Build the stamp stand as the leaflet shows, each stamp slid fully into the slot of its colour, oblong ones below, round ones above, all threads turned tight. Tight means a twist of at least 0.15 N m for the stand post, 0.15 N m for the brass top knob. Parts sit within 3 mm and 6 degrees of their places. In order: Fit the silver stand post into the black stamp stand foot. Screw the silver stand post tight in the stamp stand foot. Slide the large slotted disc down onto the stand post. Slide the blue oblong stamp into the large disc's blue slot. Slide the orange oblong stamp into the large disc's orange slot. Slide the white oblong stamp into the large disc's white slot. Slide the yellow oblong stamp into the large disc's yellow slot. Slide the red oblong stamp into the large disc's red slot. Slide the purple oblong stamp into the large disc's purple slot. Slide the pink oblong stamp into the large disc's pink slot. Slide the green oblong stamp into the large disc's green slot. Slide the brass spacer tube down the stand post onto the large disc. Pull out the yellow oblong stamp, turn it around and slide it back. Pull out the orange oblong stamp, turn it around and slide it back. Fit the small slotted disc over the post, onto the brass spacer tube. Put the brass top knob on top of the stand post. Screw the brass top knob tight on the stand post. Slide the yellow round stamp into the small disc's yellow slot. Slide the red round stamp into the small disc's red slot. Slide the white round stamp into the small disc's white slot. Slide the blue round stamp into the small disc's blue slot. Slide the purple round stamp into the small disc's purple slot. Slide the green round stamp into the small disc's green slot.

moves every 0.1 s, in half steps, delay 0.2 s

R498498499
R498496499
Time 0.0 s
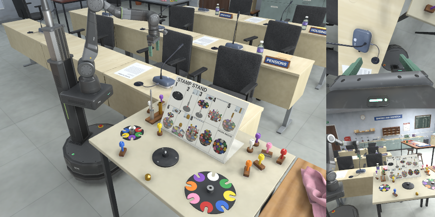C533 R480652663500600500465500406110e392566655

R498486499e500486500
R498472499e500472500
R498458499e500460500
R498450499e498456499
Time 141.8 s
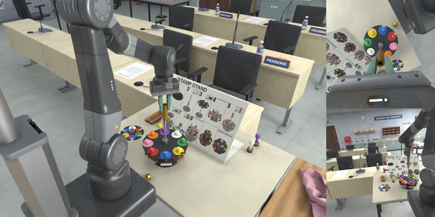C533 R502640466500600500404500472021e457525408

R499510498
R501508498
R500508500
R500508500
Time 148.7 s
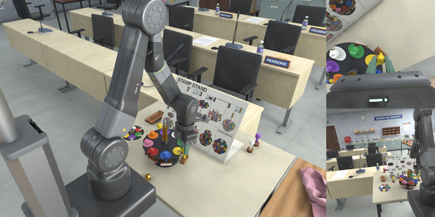C533 R523681447500600500551500414024e489537435

R503498497500392500500
R501496496500390500500
R501496496500390500500
R501496496500390500500
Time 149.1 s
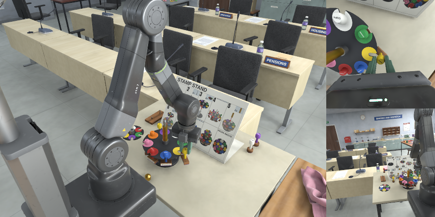C533 R524681446500600500597500476024e489537435

R503498497501392498500
R503498497501392498500
R501498496500390500500
R501496496500390500500
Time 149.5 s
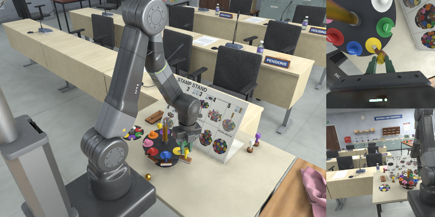C533 R524680445500600500585500553024e489537434

R503496497500392500500
R503498497500400500500
R503498497500410500500
R501498496500434500500
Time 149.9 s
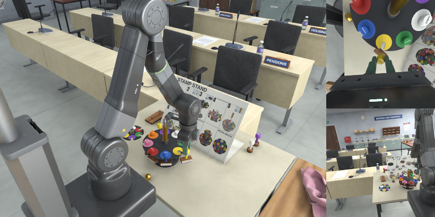C533 R525680445500600500523500597024e489537434

R499498498500458500500
R498498499500480500500
hold
hold
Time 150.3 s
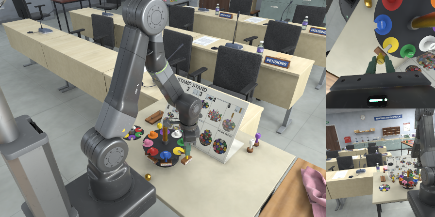C533 R525680445500600500488500599024e489537433

hold
hold
hold
R499500498
R497500497
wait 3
